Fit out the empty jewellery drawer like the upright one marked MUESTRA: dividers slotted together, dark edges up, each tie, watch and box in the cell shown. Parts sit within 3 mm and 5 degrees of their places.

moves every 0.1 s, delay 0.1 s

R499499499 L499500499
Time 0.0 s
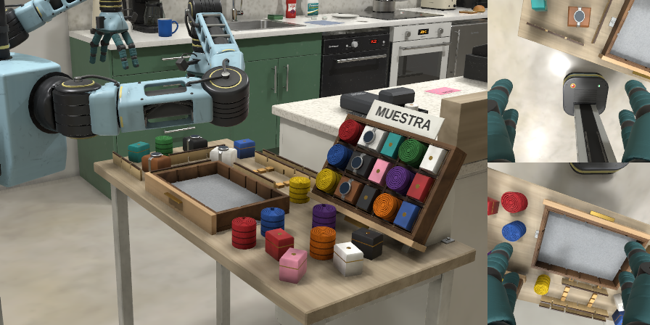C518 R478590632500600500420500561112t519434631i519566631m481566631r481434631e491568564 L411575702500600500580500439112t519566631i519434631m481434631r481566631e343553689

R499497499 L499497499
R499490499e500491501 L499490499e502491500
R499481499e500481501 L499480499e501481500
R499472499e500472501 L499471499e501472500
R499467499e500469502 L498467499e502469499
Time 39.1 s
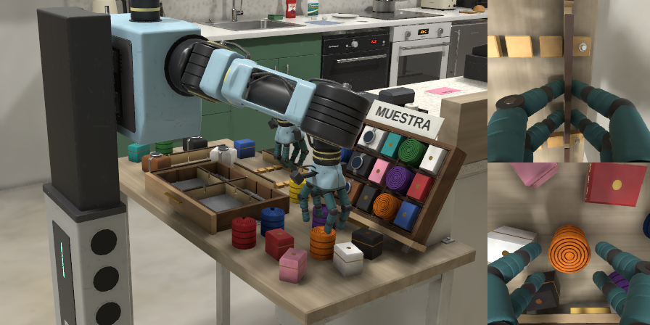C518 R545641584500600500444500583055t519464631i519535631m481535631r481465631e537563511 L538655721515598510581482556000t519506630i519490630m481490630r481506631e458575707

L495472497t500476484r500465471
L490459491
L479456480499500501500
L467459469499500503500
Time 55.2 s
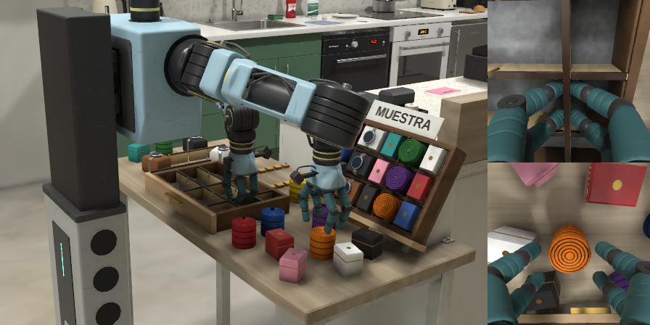C518 R545641584500600500444500583055t519464631i519535631m481535631r481465631e537563511 L499652640498600505555505416000t519507630i519490631m481491631r481507630e466572701

Lt500504500i500495500m500496500r500504500
Lt500508500i500493500m500493500r500508500
Lt500508500m500493500
Lt500505500i500498499m500497500
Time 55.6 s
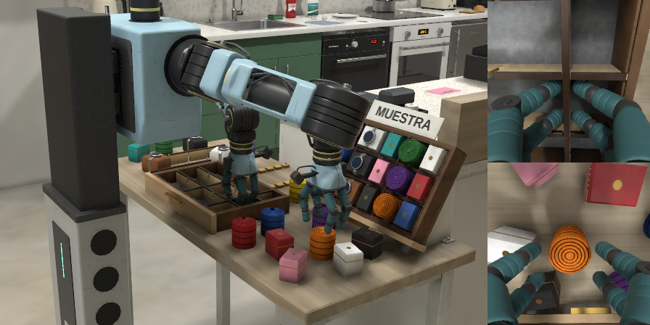C518 R545641584500600500444500583055t519464631i519535631m481535631r481465631e537563511 L499652640498600505555505416012t519513631i519484631m481485631r481513630e466572701

L498499501i500500499
L499491501i500501500r500501501
L498482501
L494471508
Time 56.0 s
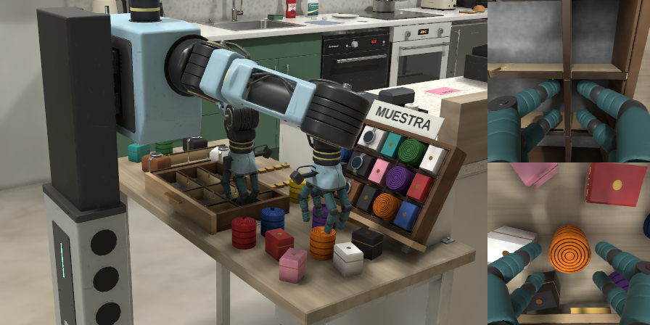C518 R545641584500600500444500583055t519464631i519535631m481535631r481465631e537563511 L499651640499600505555505416017t519516631i519483631m481483631r481517631e466572702

L487466517
L477468535
L467476550499499500500
L460486561
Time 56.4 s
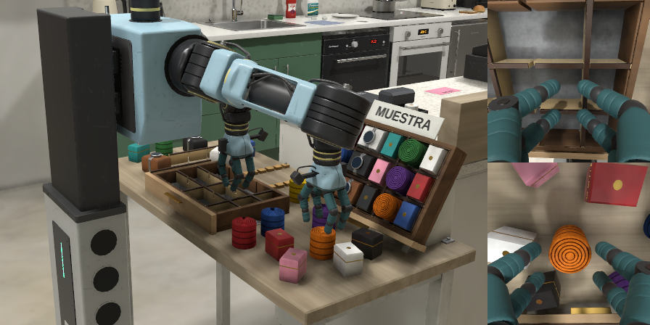C518 R545641584500600500444500583055t519464631i519535631m481535631r481465631e537563511 L495641647499600505555504416016t519516631i519483631m481483631r481517631e461566707

L457493566499499500500
L456497567
L455500568499500501500
L455500568499500501500
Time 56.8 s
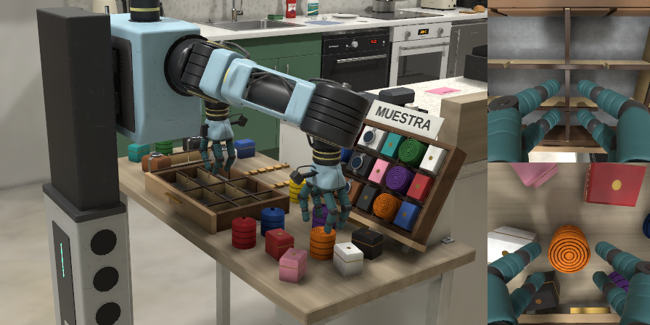C518 R545641584500600500444500583055t519464631i519535631m481535631r481465631e537563511 L482638668500600503555502417016t519516631i519483631m481483631r481517631e437561720

L455501568499500501500
L455500567499499500500
L456501567
L459502563
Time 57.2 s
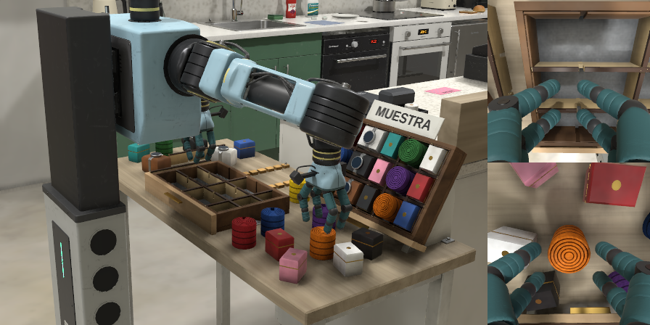C518 R545641584500600500444500583055t519464631i519535631m481535631r481465631e537563511 L468638690500600501556501417016t519516631i519483631m481483631r481517631e406558721

L463504556500500500500
L470506544
L478507532
L487506518
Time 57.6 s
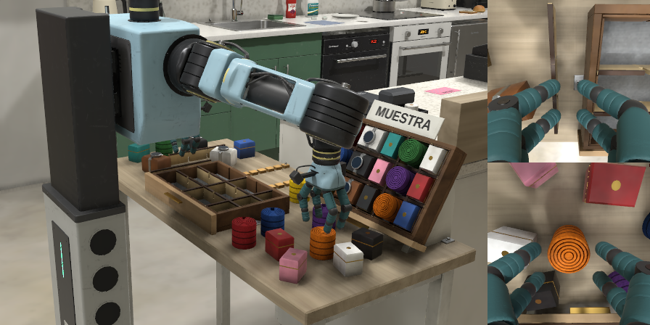C518 R545641584500600500444500583055t519464631i519535631m481535631r481465631e537563511 L457640708501600500556500417016t519516631i519483631m481483631r481517631e386558714

hold
L497501502
hold
L499500500
hold
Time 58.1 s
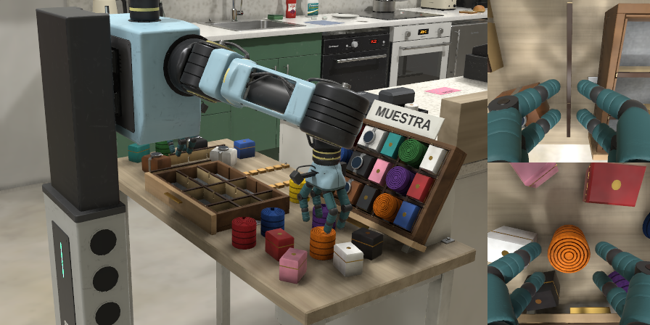C518 R545641584500600500444500583055t519464631i519535631m481535631r481465631e537563511 L455641711500600500556500417016t519516631i519483631m481483631r481517631e384558712

L499503500
L499509499499499500500
L500518499
L500528499
L500533499500500500500
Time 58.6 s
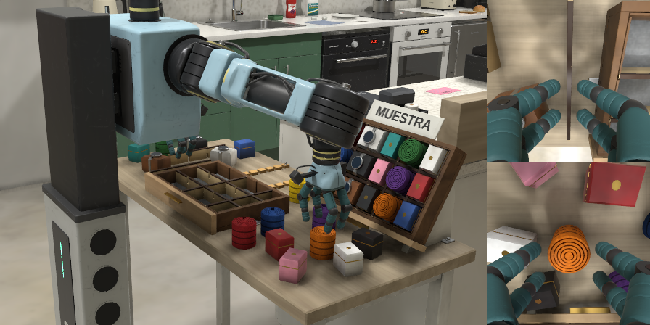C518 R545641584500600500444500583055t519464631i519535631m481535631r481465631e537563511 L455644711500600500556500417016t519516631i519483631m481483631r481517631e385558713

L499531499
L499523499
L499513499
hold
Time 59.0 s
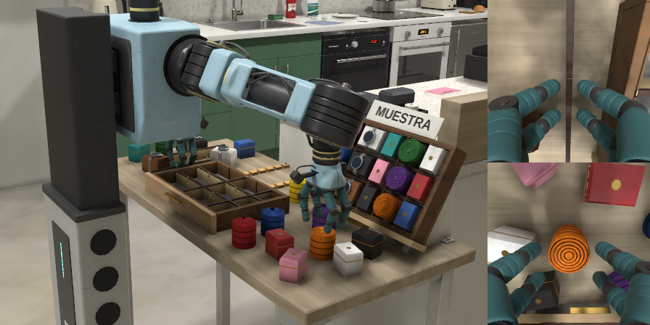C518 R545641584500600500444500583055t519464631i519535631m481535631r481465631e537563511 L455654711500600499556500417016t519516631i519483631m481483631r481517631e390559715

hold
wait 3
L500499499
L500499498
hold
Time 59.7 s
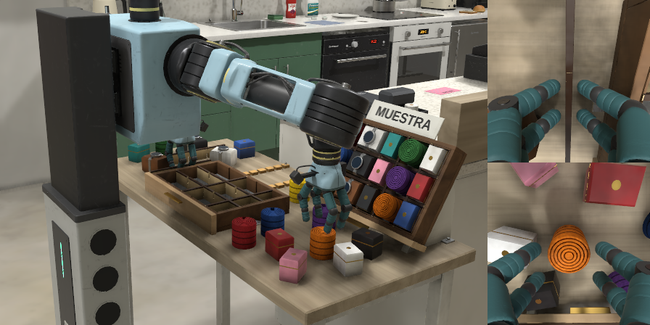C518 R545641584500600500444500583055t519464631i519535631m481535631r481465631e537563511 L455655711500600500556500417016t519516631i519483631m481483631r481517631e390560715

hold
hold
Lt500498501i500504500m500503501r500496500
Lt500496501i500505500m500504501r500494500
Lt500496500i500505500m500505500
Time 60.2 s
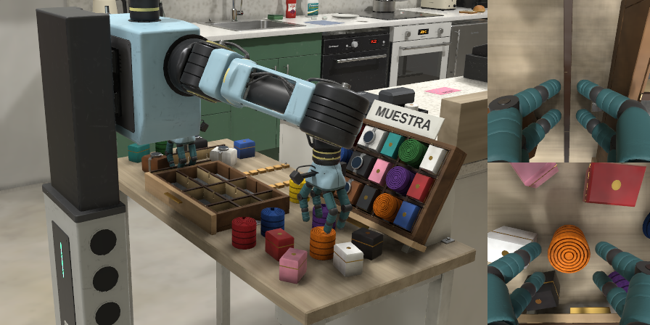C518 R545641584500600500444500583055t519464631i519535631m481535631r481465631e537563511 L455655711500600500556500417014t519515631i519485631m481484631r481515631e390560715

Lt500494500i500505500m500506500r500494500
Lt500494500i500505500m500506500r500494500
Lt500495500i500505500m500506500r500494500
Lt500497499i500505498m500505498r500495498
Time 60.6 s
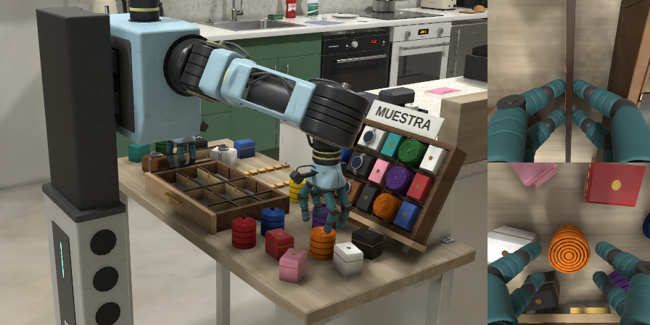C518 R545641584500600500444500583055t519464631i519535631m481535631r481465631e537563511 L455655711500600500556500417003t519509632i519490632m481490632r481509632e390560715

Lt500487493i500521489m500521488r500479488
Lt500477486i500534477m500534476r500466476
Lt500474482i500539469m500539469r500462469
L499498499t500475483
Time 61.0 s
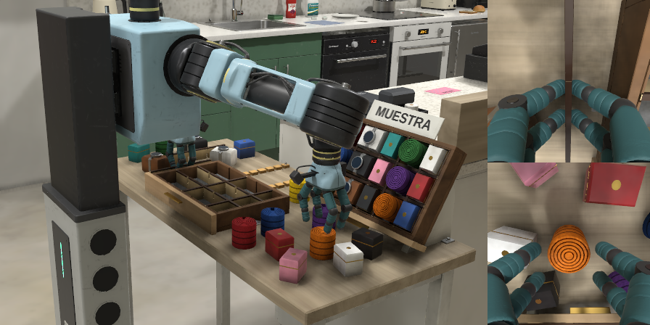C518 R545641584500600500444500583055t519464631i519535631m481535631r481465631e537563511 L455655711500600500556500417000t519507630i519492631m481492631r481507631e390560715

L499492499i500538470
L500484499t500476484
L502471496
L504459491
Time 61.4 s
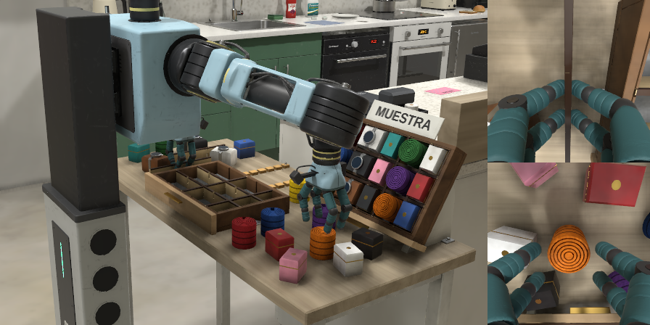C518 R545641584500600500444500583055t519464631i519535631m481535631r481465631e537563511 L455652711500600500557500418000t519507630i519492631m481492631r481507631e389559715

L510456480500500499500
L517460468501500498500
L524472455501501498500
L528484447501501498500e536499518
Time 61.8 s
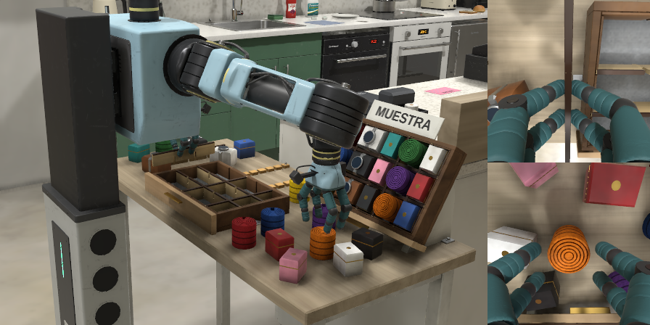C518 R545641584500600500444500583055t519464631i519535631m481535631r481465631e537563511 L459639704502600500557499418000t519507630i519492631m481492631r481507631e386558714

L528495447500501498500e545499520
L525502452500500497500e547499517
L518507463
L511510475500500498500
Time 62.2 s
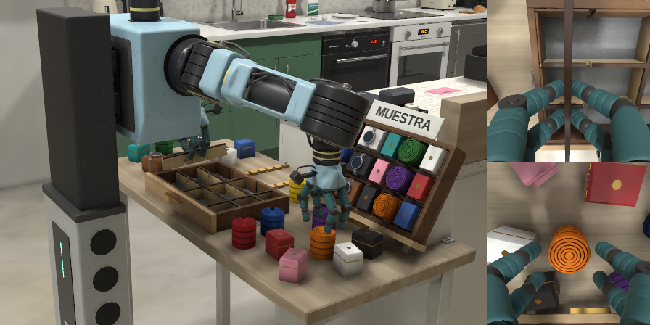C518 R545641584500600500444500583055t519464631i519535631m481535631r481465631e537563511 L467637689504600501556499417000t519507630i519492631m481492631r481507631e399558719

L505509485
hold
hold
hold
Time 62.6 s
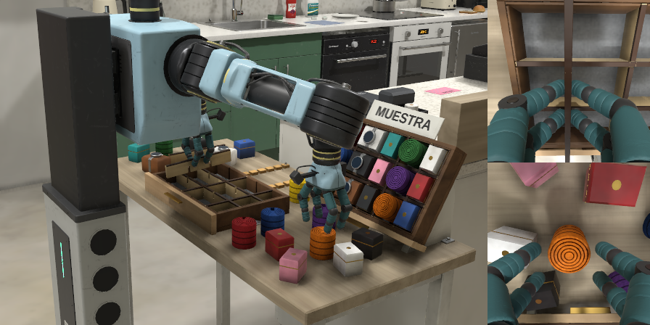C518 R545641584500600500444500583055t519464631i519535631m481535631r481465631e537563511 L470640683505600501556498417000t519507630i519492631m481492631r481507631e407559721

hold
L499500500
L500502500500500501500t500477485m500538469
L501505500501500502500
L501507500
L500507500
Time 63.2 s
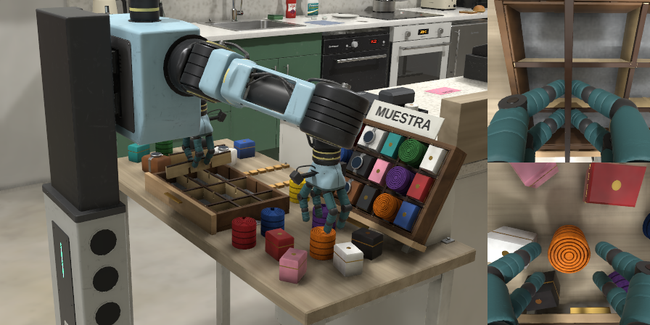C518 R545641584500600500444500583055t519464631i519535631m481535631r481465631e537564511 L470641683504600502556499417000t519507630i519492631m481492631r481507631e408559721

L499506500
L497505499
L497505499500500501500
L498505499499500503500
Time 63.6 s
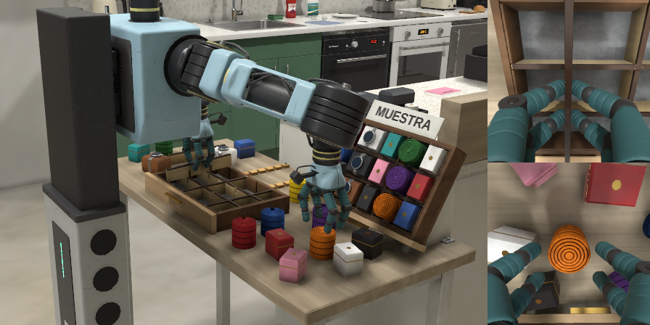C518 R545641584500600500444500583055t519464631i519535631m481535631r481465631e537564511 L470643683503600502556500417000t519507630i519492631m481492631r481507631e410559721

L500506500498500504500
L501507500
L500507500
L500507500
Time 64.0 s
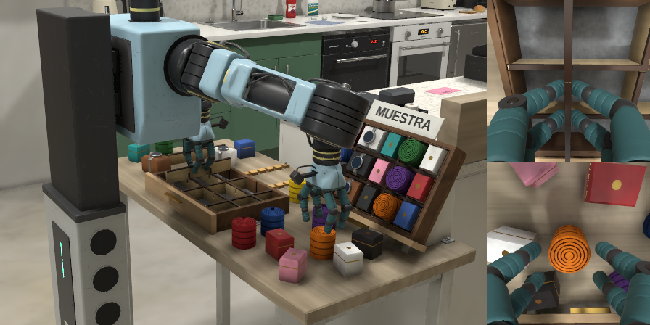C518 R545641584500600500444500583055t519464631i519535631m481535631r481465631e537564511 L470645683500600500556501417000t519507630i519492631m481492631r481507631e412560722

L499507500499500500500
L500507500
L499507500
L499507499
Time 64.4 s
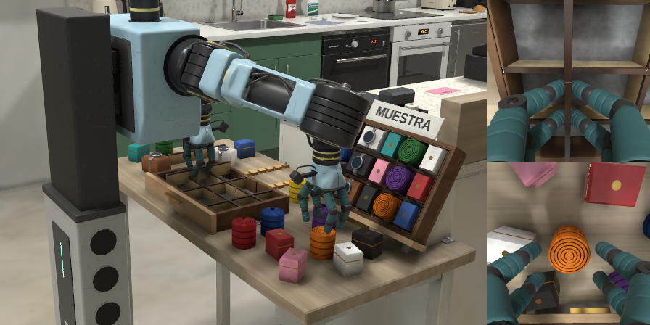C518 R545641584500600500444500583055t519464631i519535631m481535631r481465631e537563511 L470647683499600500556500417000t519507630i519492631m481492631r481507631e413561722

L499507499
L500507499
L500507500
L499507500t500477486i500538469
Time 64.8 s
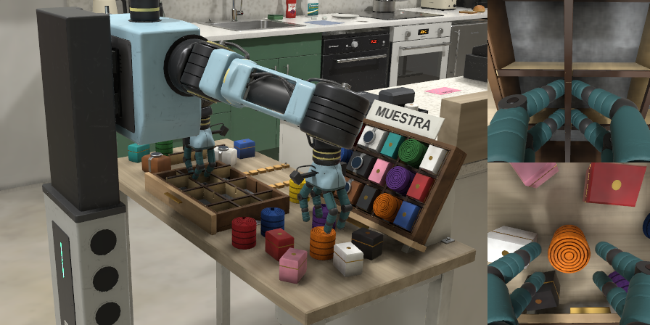C518 R545641584500600500444500583055t519464631i519535631m481535631r481465631e537564511 L470650683499600499556500417000t519507630i519492631m481492631r481507631e413562722

L499507500
hold
hold
hold
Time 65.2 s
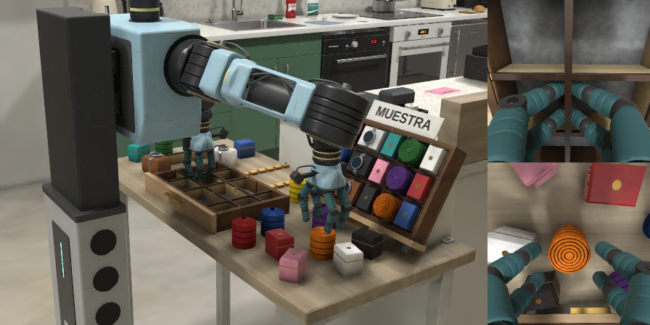C518 R545641584500600500444500583055t519464631i519535631m481535631r481465631e537564511 L470652683499600499556500417000t519507630i519492631m481492631r481507631e414563722

Lt500479488i500535473m500536473r500466474
Lt500490496i500518491m500518491r500483491
Lt500501500i500499500m500499500r500501500
Lt500502500i500497500m500497500r500502500
Lt500504500i500496500m500496500r500504500
Lt500507500i500494500m500494500r500507500
Lt500507501i500494500m500494500r500508500
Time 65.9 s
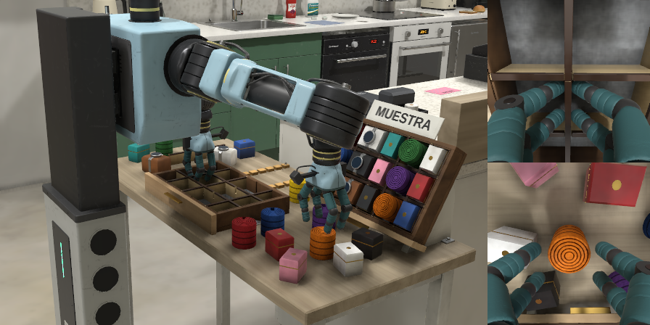C518 R545641584500600500444500583055t519464631i519535631m481535631r481465631e537564511 L470652683499600499556500417005t519510630i519489631m481489631r481510631e414563722

Lt500504501i500496500m500496500r500505500
hold
L500493499
L500484500
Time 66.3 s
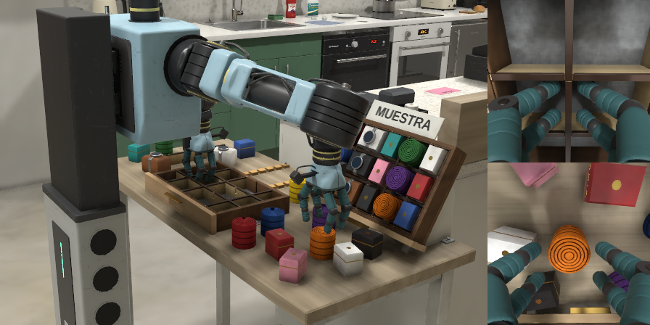C518 R545641584500600500444500583055t519464631i519535631m481535631r481465631e537564511 L470652683499600499556500417016t519516631i519484631m481484631r481517631e414563722

L498474506
L496467516
L492469532
L489475550
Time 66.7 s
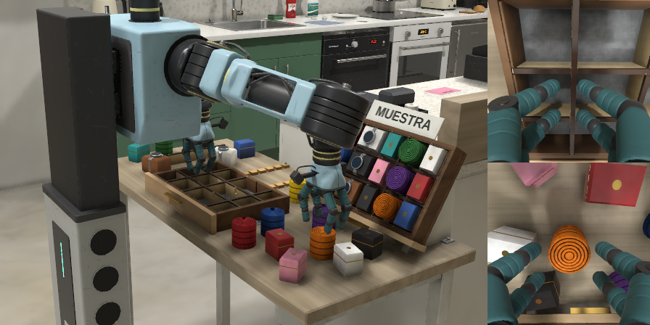C518 R545641584500600500444500583055t519464631i519535631m481535631r481465631e537564511 L470644686500600499556500417016t519516631i519483631m481483631r481517631e410560721

L486484563
L485491571501500500500
L484496573
L483498574
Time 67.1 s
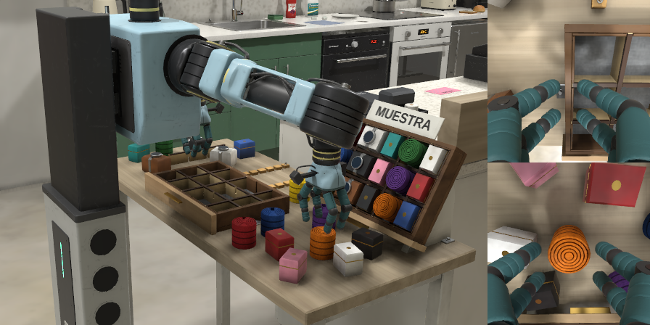C518 R545641584500600500444500583055t519464631i519535631m481535631r481465631e537563511 L466639706500600499556499417016t519516631i519483631m481483631r481517631e397558718

L483500574
L484500574
L485502568
L487503561
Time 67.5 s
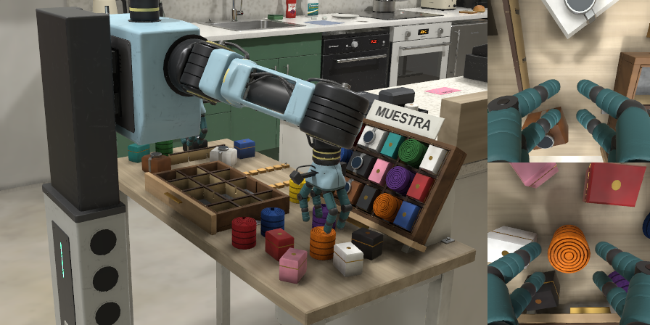C518 R545641584500600500444500583055t519464631i519535631m481535631r481465631e537563511 L461639730500600499556499417016t519516631i519483631m481483631r481517631e391557716

L490505547
L492506533
L495505519
L498503509
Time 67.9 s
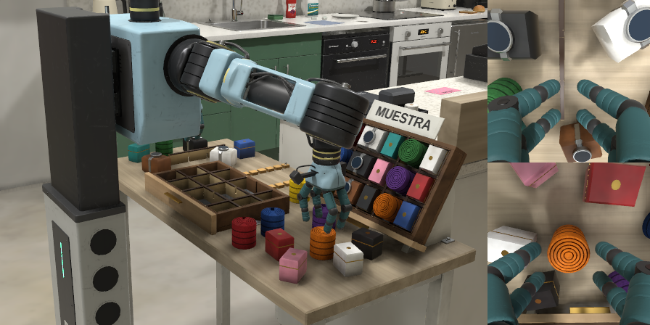C518 R545641584500600500444500583055t519464631i519535631m481535631r481465631e537563511 L458640745500600499556500417016t519516631i519483631m481483631r481517631e393557717

hold
hold
hold
L499507499501501499500
L499515499
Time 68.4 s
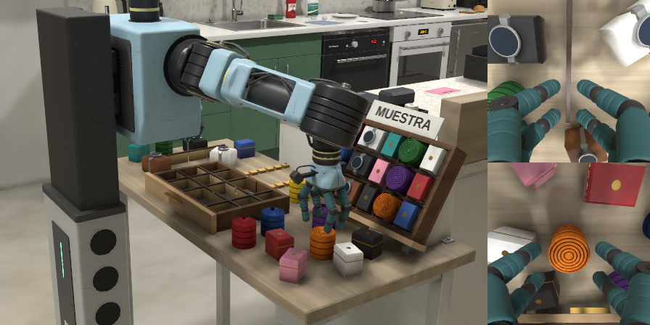C518 R545641584500600500444500583055t519464631i519535631m481535631r481465631e537563511 L458641747500600500556500417016t519516631i519483631m481483631r481517631e394558717

L499527499
L499533499500501500500
L500532499
L499526499
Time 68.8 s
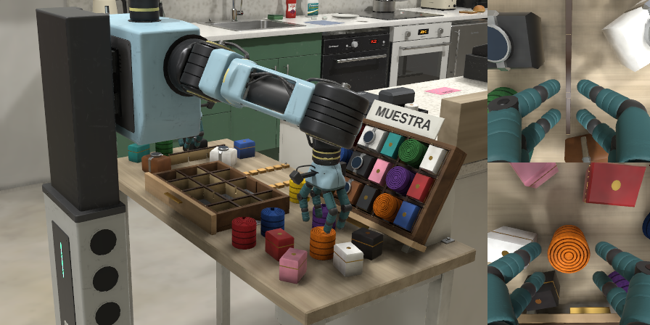C518 R545641584500600500444500583055t519464631i519535631m481535631r481465631e537564511 L458648747500600500555500416016t519516631i519483631m481483631r481517631e396559718

L499516499
L499507499
hold
hold
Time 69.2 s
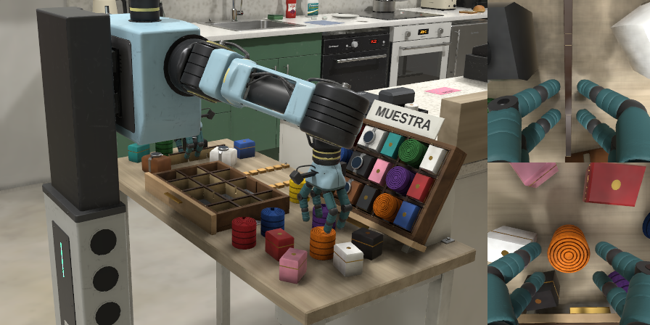C518 R545641584500600500444500583055t519464631i519535631m481535631r481465631e537563511 L458655747500600500555500416016t519516631i519483631m481483631r481517631e398560719

Lt500495500i500505500m500505500r500495500
hold
Lt500495500i500505500m500505500r500495500
Lt500494500i500505500m500505500r500495500
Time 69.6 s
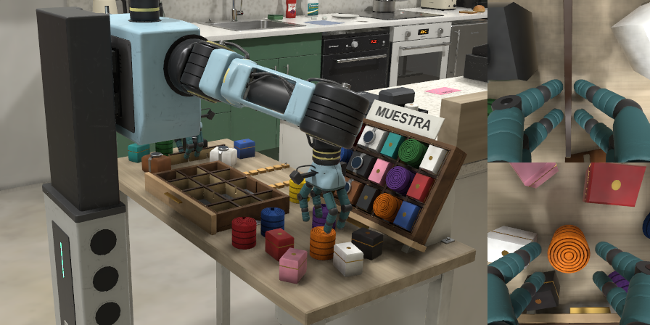C518 R545641584500600500444500583055t519464631i519535631m481535631r481465631e537563511 L458655747500600500555500416009t519512631i519487631m481487631r481513631e399560719

Lt500495500i500505500m500505500r500495500
Lt500494500i500505500m500505500r500495500
Lt500500499i500500499m500501500r500497500
Lt500488494i500516492m500517492r500484492
Lt500479487i500531480m500531480r500471481
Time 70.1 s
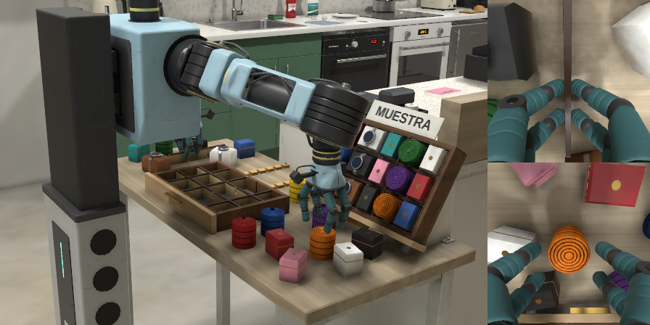C518 R545641584500600500444500583055t519464631i519535631m481535631r481465631e537563511 L458655747500600500555500416003t519508632i519490632m481490632r481509632e398560719

Lt500472481i500540469m500540468r500462469
L499498499t500474483i500539470
L499490499r500464471
L500480498
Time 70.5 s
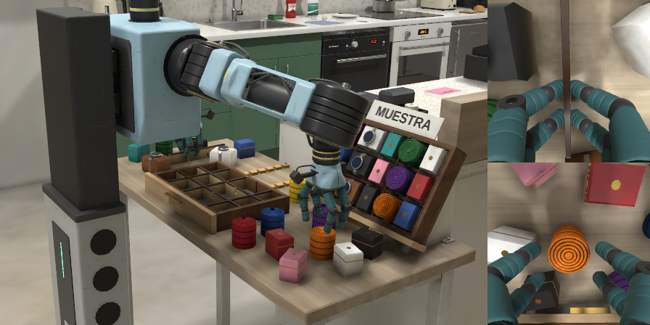C518 R545641584500600500444500583055t519464631i519535631m481535631r481465631e537564511 L458655747500600500555500416000t519506630i519491631m481492631r481507630e398560719

L502465492
L504455483
L508454467
L512460452500500499500
